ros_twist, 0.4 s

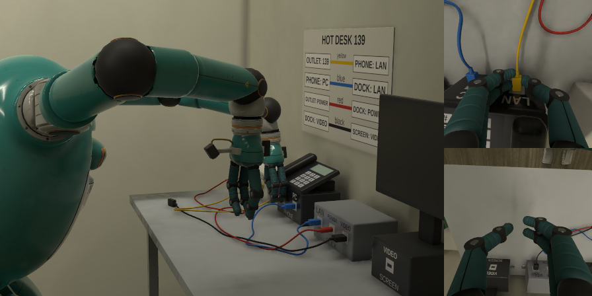R 413 -381 150, -1 -2 -100, -9 100 -2, 15, tips 0 -17 145, 12 16 146, -12 16 146. L 648 68 52, 8 -8 -99, 2 100 -8, 8, tips 0 12 144, 12 -11 145, -12 -15 146. Base. Camera 24 -1525 471, 28 95 -17, 96 -28 0

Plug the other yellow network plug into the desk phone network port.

right_twist: {linear: {x: -0.022, y: 0.277, z: -0.028}, angular: {x: -0.18, y: -0.05, z: 0.73}}
right_gripper: {position: 0.016}
right_thumb: {thumb_x: 0.000, thumb_y: -0.004, thumb_z: 0.001}
right_index: {index_x: 0.000, index_y: 0.000, index_z: 0.000}
right_middle: {middle_x: 0.000, middle_y: 0.002, middle_z: 0.001}
left_twist: {linear: {x: -0.010, y: 0.003, z: 0.017}, angular: {x: 0.00, y: 0.00, z: 0.00}}
left_gripper: {position: 0.025}
left_thumb: {thumb_x: 0.000, thumb_y: 0.049, thumb_z: 0.017}
left_index: {index_x: 0.000, index_y: -0.042, index_z: 0.012}
left_middle: {middle_x: 0.000, middle_y: -0.034, middle_z: 0.011}
cmd_vel: {linear: {x: 0.000, y: 0.000}, angular: {z: 0.000}}
